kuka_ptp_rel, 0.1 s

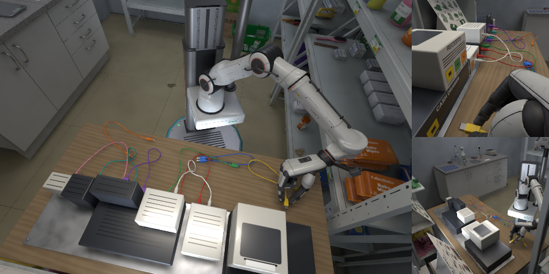R joints -30 39 72 -82 111 131, 710 130 56, 51 -27 -82, -45 -89 2, 1, tips 21 52 177, 22 83 178, 10 64 89, -14 61 79, -31 59 72. Torso joints 343. Base. Camera 866 -269 810, -54 18 -82, 23 97 5

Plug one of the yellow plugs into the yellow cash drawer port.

PTP_REL {A1 0.30, A2 1.05, A3 -1.48, A4 -0.17, A5 0.13, A6 -0.56}
GRIP(0.0)
